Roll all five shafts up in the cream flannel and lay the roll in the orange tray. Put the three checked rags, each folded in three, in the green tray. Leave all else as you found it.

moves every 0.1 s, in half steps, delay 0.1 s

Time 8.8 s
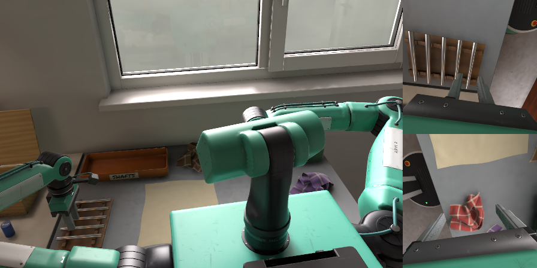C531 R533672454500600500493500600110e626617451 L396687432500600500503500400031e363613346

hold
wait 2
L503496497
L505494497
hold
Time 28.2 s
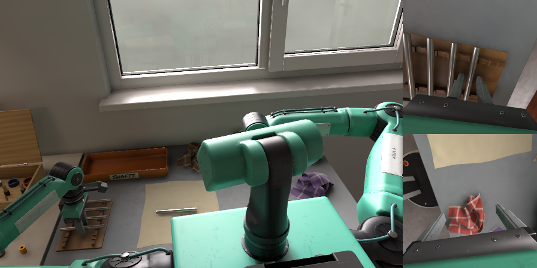C531 R533677455500600500493500600110e626622451 L396703441500600500506500400019e360651355

hold
L503498499500500500486
hold
hold
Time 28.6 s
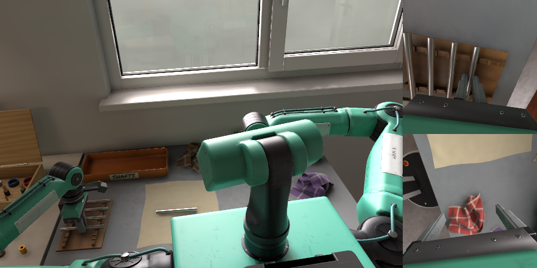C531 R533677455500600500493500600110e626622451 L396703441500600500506500400011e360651355

hold
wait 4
L503484499
L504468499
L516458501
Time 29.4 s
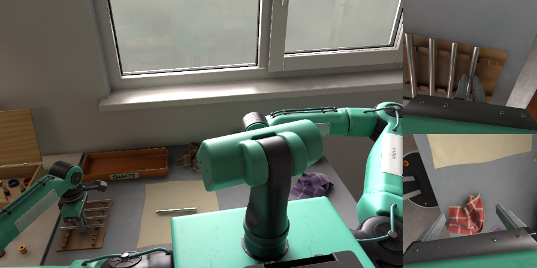C531 R533677455500600500493500600110e626622451 L396701441500600500506500400011e360651355

L532460504
L562464509e505502544
L587474515e510504566
L595484518e513514571
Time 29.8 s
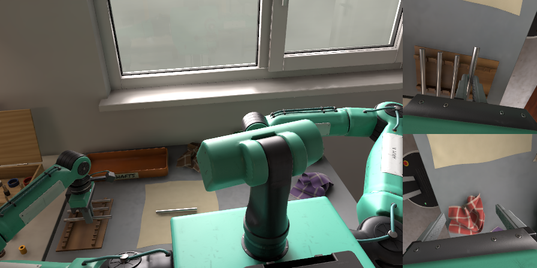C531 R533677454500600500493500600110e626621451 L406694442500600500506500400011e361650360

L593492517
L594498515
L593500517
L597500518
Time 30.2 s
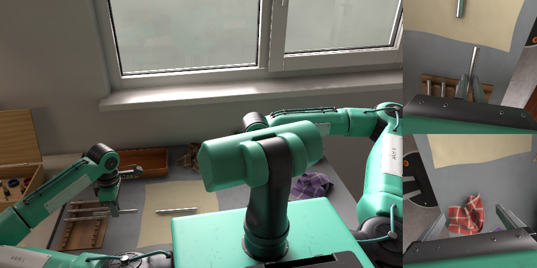C531 R533677455500600500493500600110e626622451 L426693446499600500506500400011e365654376

L597502518
L593504517
L591504517
L586504515e546508572
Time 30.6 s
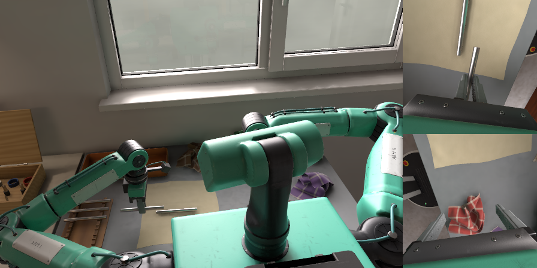C531 R533677455500600500493500600110e626622451 L446694450499600500506500400011e373658394

L577504514e539494561
L570508512e535484553
L563512507e535494547
L555526505e534510538
